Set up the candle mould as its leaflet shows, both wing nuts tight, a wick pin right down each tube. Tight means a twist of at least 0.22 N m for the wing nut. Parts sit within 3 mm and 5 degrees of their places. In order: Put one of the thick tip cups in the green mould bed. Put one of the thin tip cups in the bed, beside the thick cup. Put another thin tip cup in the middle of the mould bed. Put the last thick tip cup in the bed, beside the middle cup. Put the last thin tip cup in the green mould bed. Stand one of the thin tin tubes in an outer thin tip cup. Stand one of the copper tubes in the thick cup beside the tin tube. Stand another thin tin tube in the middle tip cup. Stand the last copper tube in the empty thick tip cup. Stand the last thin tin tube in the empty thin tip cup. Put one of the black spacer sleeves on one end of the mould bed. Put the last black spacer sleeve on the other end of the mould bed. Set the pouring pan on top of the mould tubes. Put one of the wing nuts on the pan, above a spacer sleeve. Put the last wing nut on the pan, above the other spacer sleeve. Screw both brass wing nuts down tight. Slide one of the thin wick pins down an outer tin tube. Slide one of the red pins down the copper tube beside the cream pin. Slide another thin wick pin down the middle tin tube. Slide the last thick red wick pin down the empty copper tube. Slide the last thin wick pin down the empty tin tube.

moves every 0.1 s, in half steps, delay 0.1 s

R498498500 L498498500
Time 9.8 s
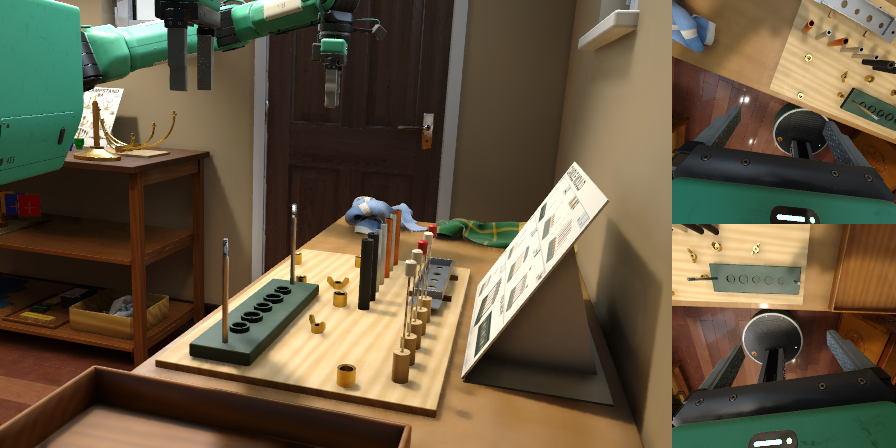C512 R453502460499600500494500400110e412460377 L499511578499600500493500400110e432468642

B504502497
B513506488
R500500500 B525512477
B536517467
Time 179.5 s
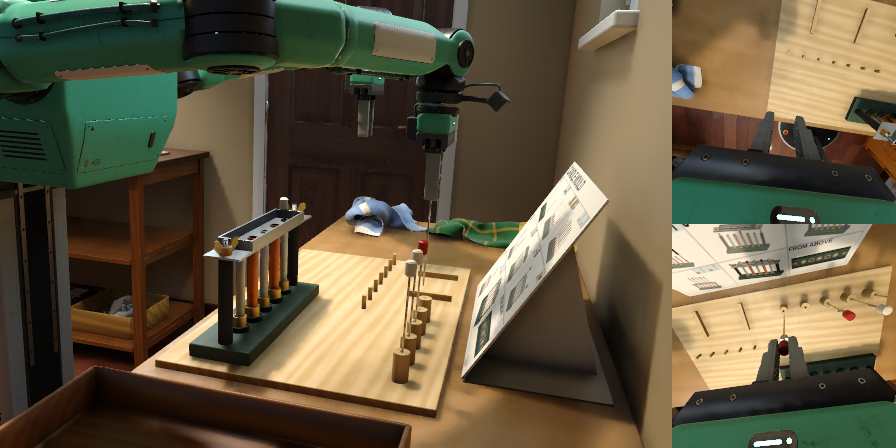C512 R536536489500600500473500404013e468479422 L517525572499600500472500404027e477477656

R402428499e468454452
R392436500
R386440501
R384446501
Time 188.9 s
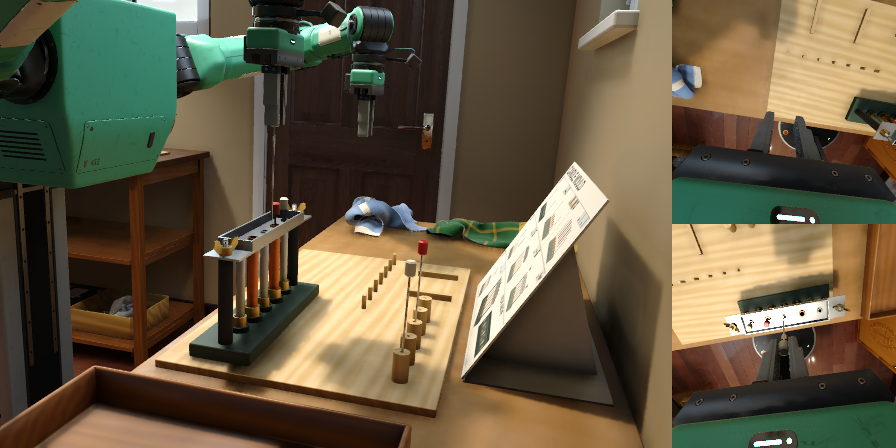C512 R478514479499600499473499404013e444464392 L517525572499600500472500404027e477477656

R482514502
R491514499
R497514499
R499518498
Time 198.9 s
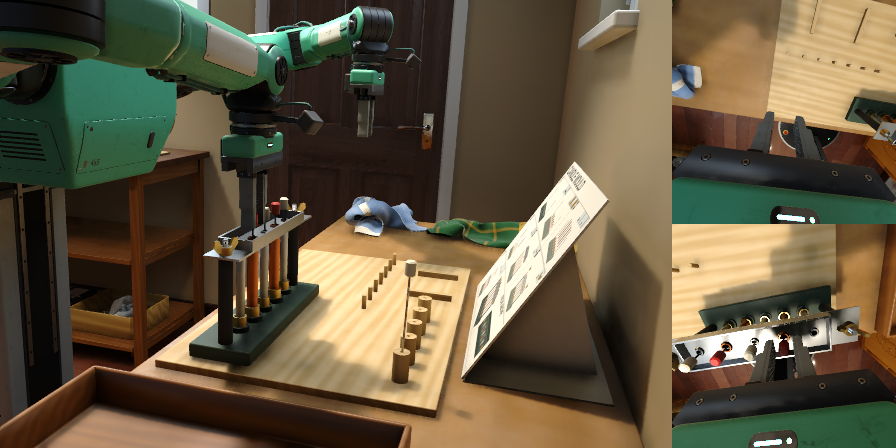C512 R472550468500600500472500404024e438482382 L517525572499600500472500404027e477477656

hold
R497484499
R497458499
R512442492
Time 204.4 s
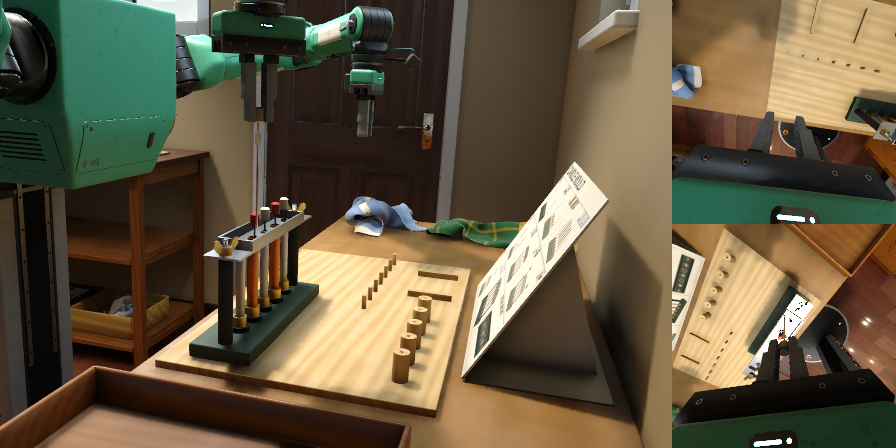C512 R472512455500600499410499456013e422463377 L516525572500600500472500404027e477477656

hold
R496500499
hold
R496500501
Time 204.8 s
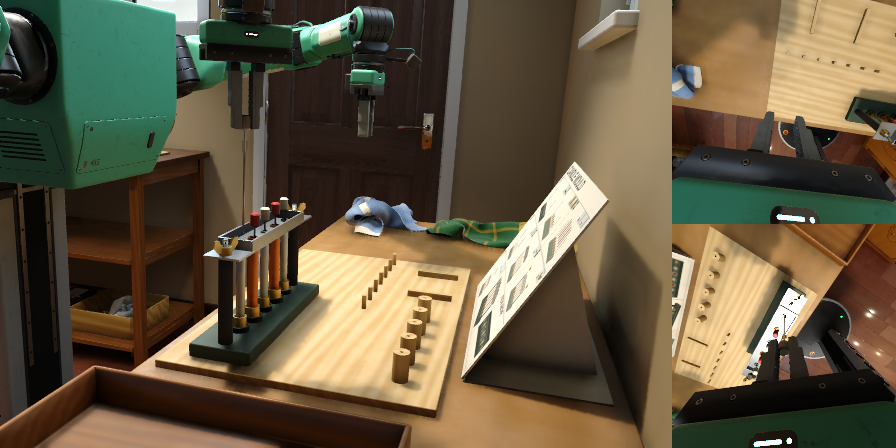C512 R471514455499600500409499459013e421463376 L517525571499600500472500404027e477477656

R493506509499500498500
R491512516497500499500
R491514512
R496514506
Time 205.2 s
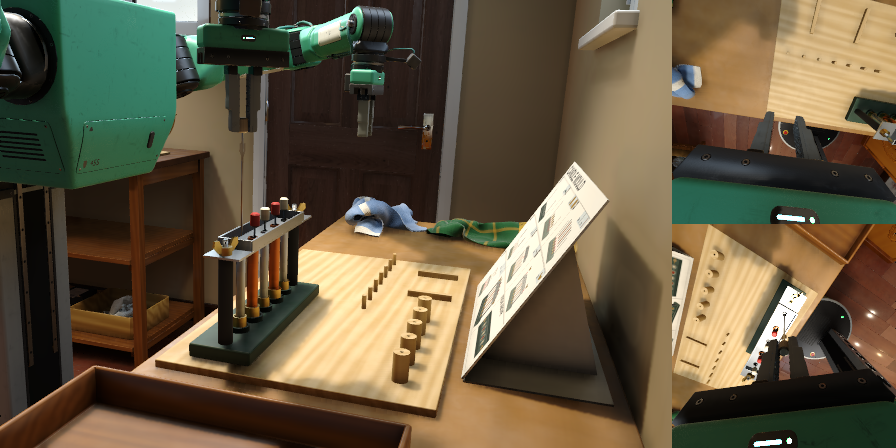C512 R470516458500600499409499459013e423463377 L517525572500600500472500404027e477477656

R498514501
R497516499
R497530499
R497546499
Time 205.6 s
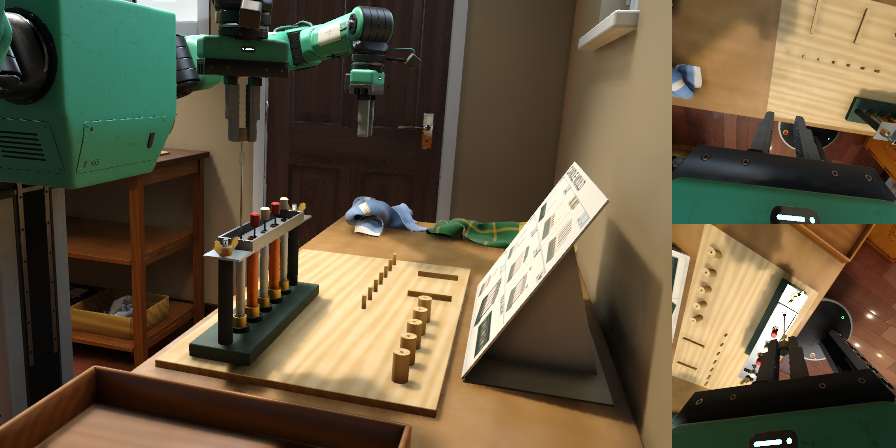C512 R470520458500600499409499459013e424465377 L517525572500600500472500404027e477477656

R497568499e509528495
R497584499e511534496
R497590499e514540497
R497580499e511538496
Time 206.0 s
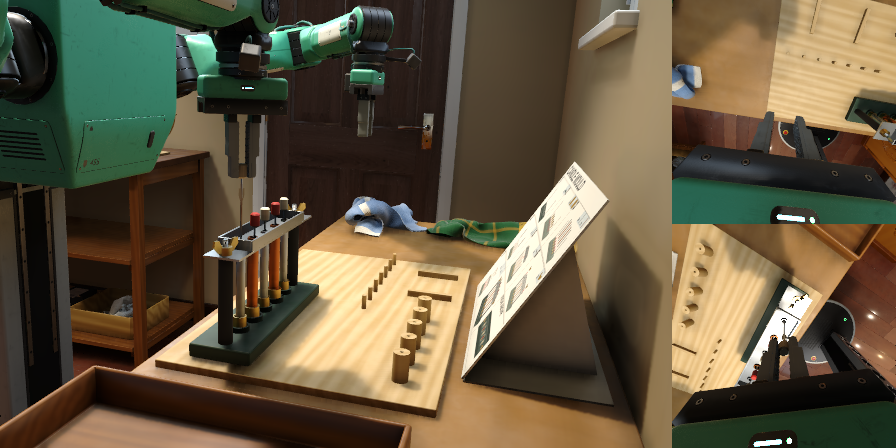C512 R469535458499600499409499459013e427472376 L517525572500600500472500404027e477477656

R497562499
R496544499
R496530501
R498516501
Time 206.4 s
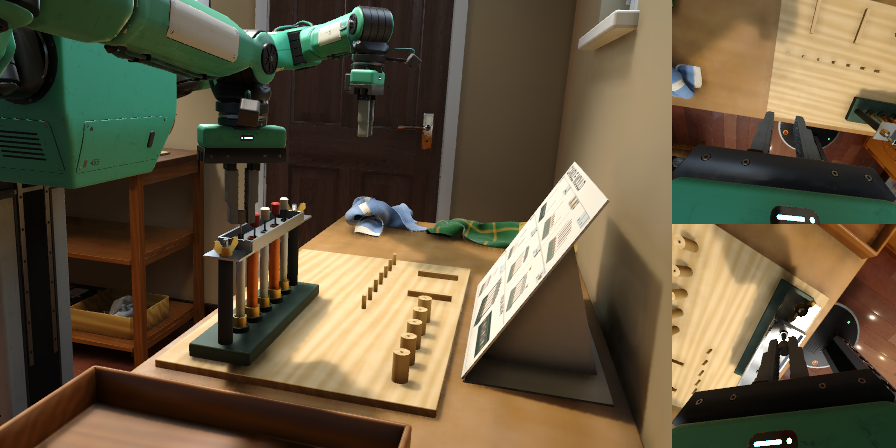C512 R469548458500600499409499459013e428478376 L517525572500600500472500404027e477477656

R497508499
hold
hold
R497500499500500500511
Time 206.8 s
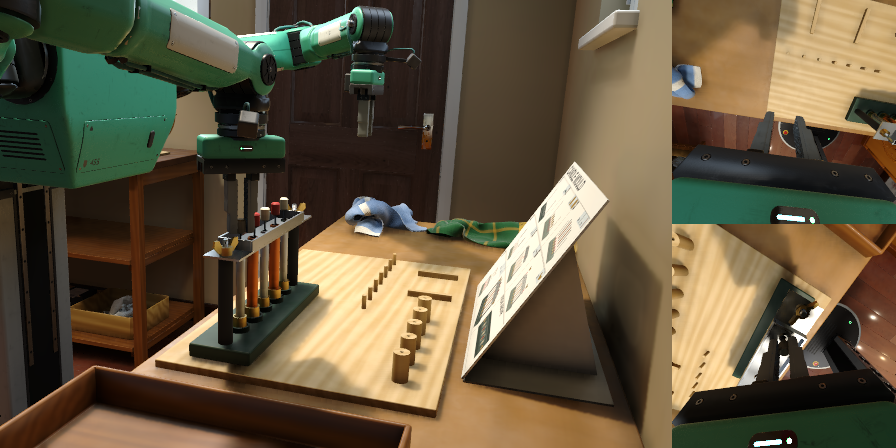C512 R469550458500600499409499459013e428479376 L517525572500600500472500404027e477477656

hold
hold
hold
R498480501
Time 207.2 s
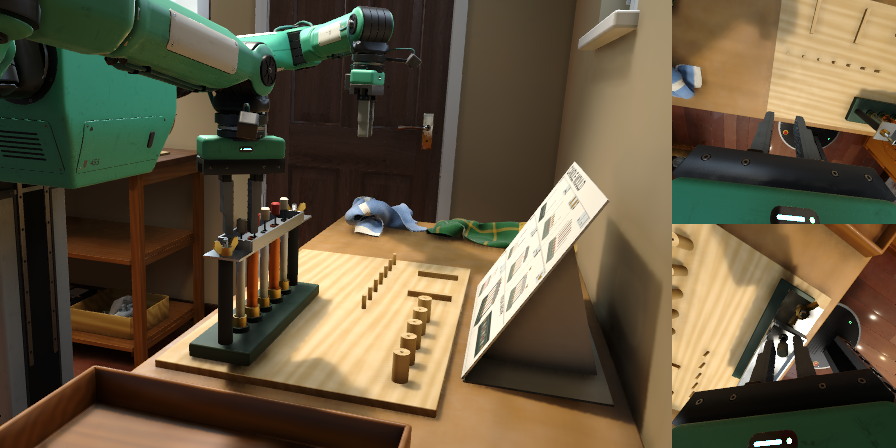C512 R469550458500600499409499459024e428479376 L517525572499600500472500404027e477477656

R498450501
R489422487
R475406466e445464477
R459404445500500500540e418468466
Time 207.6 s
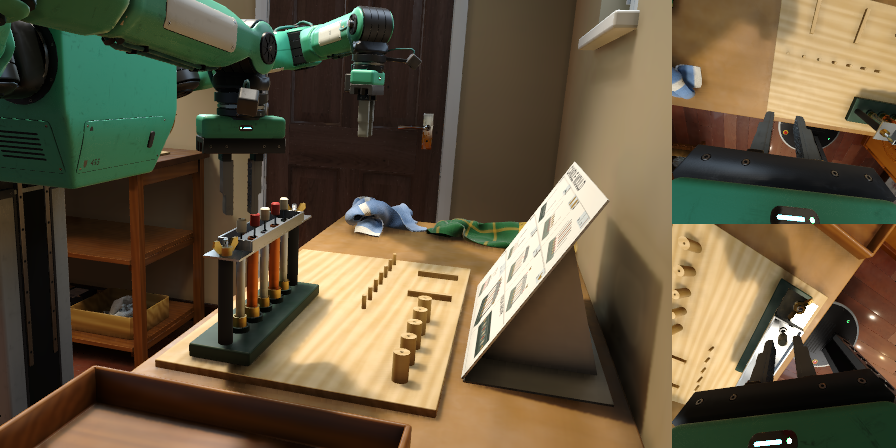C512 R468538456500600499409499459024e422473373 L517525572499600500472500404027e477477656

R448408427500500500540e399480462
R448424425501500502540e401494465
R458452441501500502540e421502475
R471476461501500502540e450508486
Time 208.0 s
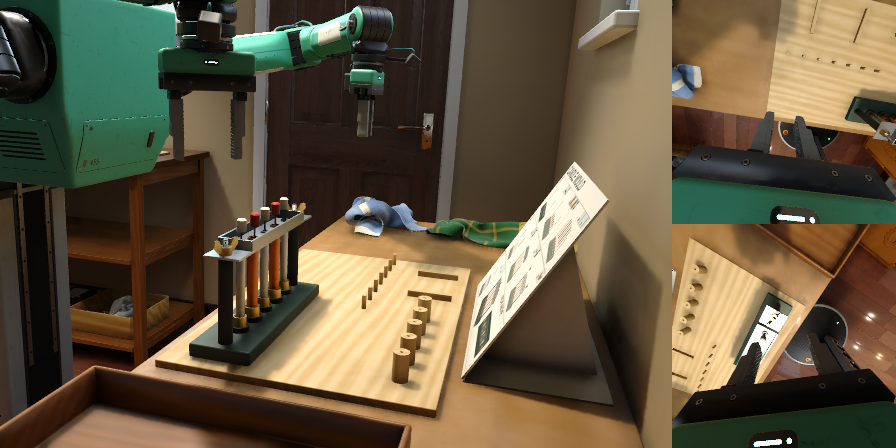C512 R458520442500600500409500459079e401470366 L516525571500600500472500404027e477477656

R488490483
R497498497498500501500
hold
hold
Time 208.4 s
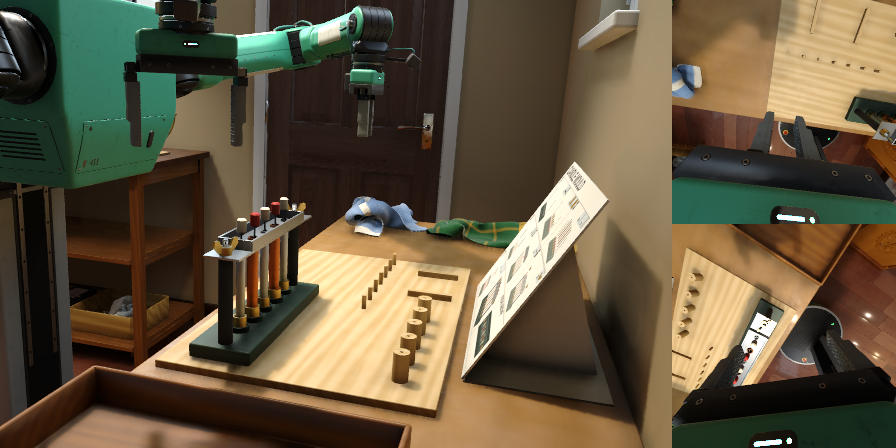C512 R456519438500600500409499459109e399471365 L517525571499600500472500404027e477477656

hold
hold
R496498501
hold
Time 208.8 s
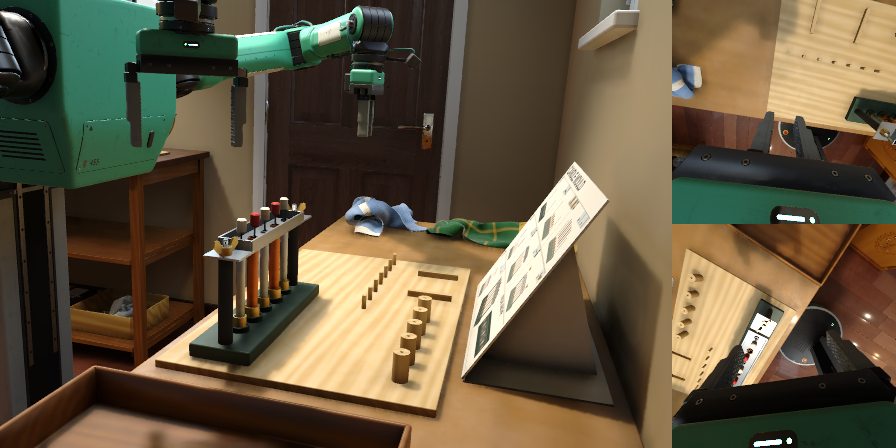C512 R456519438499600499409499459109e399471365 L517525571500600500472500404027e477477656

hold
hold
hold
hold
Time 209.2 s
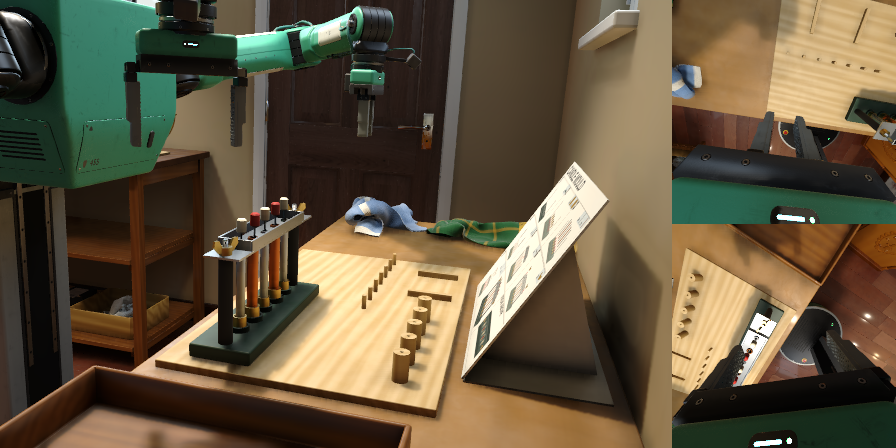C512 R456519438499600499409499459109e399471365 L517525571500600500472500404027e477477656

done
